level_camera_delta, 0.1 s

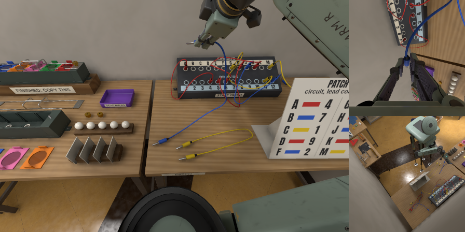R 88 138 450, -15 68 72, -18 70 -69, 15. Base. Head -2 47. Camera 1312, 0 73 68, 100 0 0

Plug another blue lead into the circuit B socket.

R510458505517499488485 B500500500
